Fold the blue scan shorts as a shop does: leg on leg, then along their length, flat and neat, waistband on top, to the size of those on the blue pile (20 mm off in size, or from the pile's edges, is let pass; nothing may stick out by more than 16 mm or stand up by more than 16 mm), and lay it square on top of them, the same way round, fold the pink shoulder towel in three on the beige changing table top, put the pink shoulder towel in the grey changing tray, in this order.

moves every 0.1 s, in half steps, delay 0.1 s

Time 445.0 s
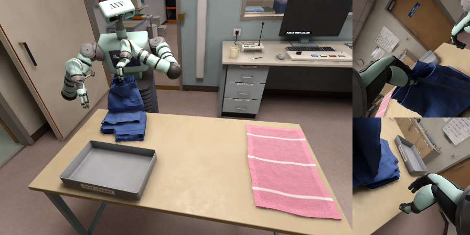C537 R375631466501600497531497405042t513512604i517567605m503566605e324641517 L424606480498592460506540592000t511467605i518457606m503458606e492607508

B461500500
B464500500
B477500500
R502506489
hold
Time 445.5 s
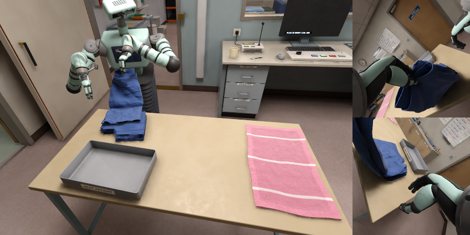C537 R374629486502600496531495405042t513512604i517567605m503566605e323641534 L423604501498591459506541591000t511467605i518457606m503458606e491607525

hold
hold
hold
hold
hold
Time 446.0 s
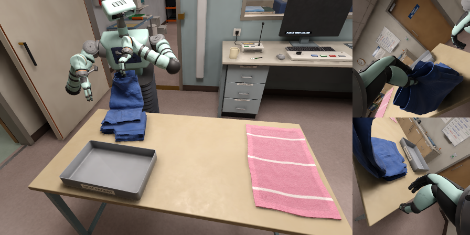C537 R374631483501600496531496405042t513512604i517567605m503566605e323641534 L423606498498591459506541591000t511467605i518457606m503458606e491607524

hold
hold
hold
hold
hold
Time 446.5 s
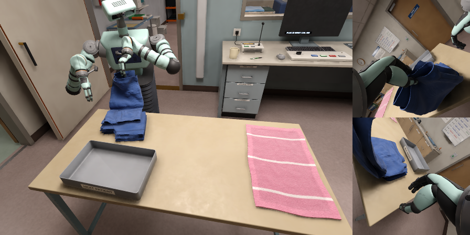C537 R374631483501600497531496405042t513512604i517567605m503566605e323641534 L423606497498592460506540591000t511467605i518457606m503458606e491607525

hold
hold
hold
L499500504
L499502504e505502502
L501508504498500501500e510502503
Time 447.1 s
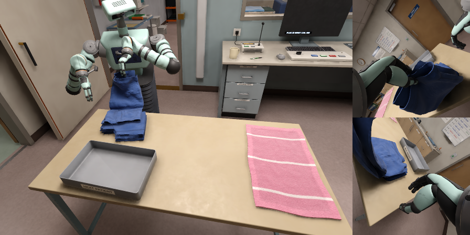C537 R374631483501600497531496405042t513512604i517567605m503566605e323641534 L423606497498592460506540591000t511467605i518457606m503458606e491608525

L501512504496500499500e508512506
L502516499494500500500
L501516497
L501516491
L501512485502500499500
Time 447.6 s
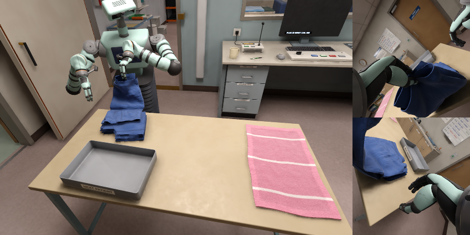C537 R374631483501600497531496405042t513512604i517567605m503566605e323641534 L423611496497590457505543590000t511467605i518457606m503458606e493611526

L500506483
L501502485503500501500
L501500491
L501498496
L500496500500500500500
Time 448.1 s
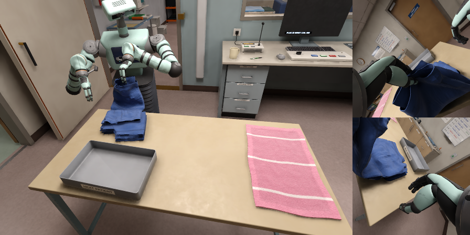C537 R374631483501600497531496405042t513512604i517567605m503566605e323641534 L423613492497591459505541591000t511467605i518457606m503458606e493614527

hold
hold
hold
L500498500502500499500
L501496497
L501496491502500499500
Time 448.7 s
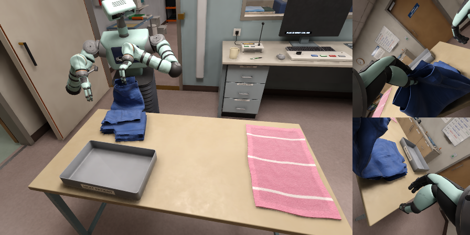C537 R374631483501600497531496405042t513512604i517567605m503566605e323641534 L423614491497591460505540591000t511467605i518457606m503458606e493614527

L502496487504500501500
L502496480506500500500
L502496474508500499500
L502498470510500499500
L503498467510500499500
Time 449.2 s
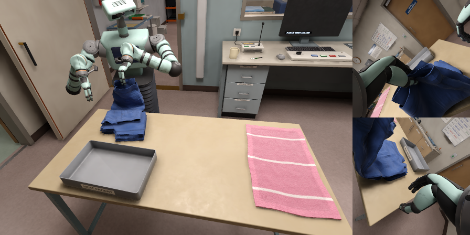C537 R374631483501600497531496405042t513512604i517567605m503566605e323641534 L424614486498594465505535593000t511467605i518457606m503458606e493613527

L503498465511500500500
L503500465513500500500
L503502465512500498500
L503502465510500499500
L503504467511500500500
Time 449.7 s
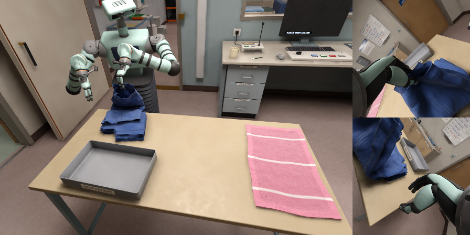C537 R374631483501600497531496405042t513512604i517567605m503566605e323641534 L424615476499597476506524597000t511467605i518457606m503458606e491611525

L501506468513500500500
L501508468513500500500
L504508469513500500500
L503512472513500500500
L503514472513500500500
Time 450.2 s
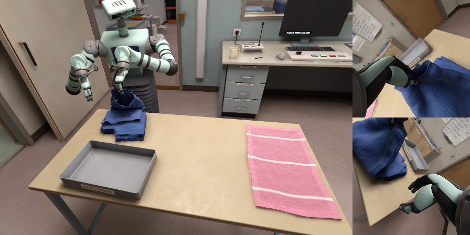C537 R374631483501600497531496405042t513512604i517567605m503566605e323641534 L425618466500599489506511599000t511467605i518457606m503458606e487609524

L503514473512500498500
L503514478510500499500
L500512483508500499500
L502510487506500500500
L502506493504500501500
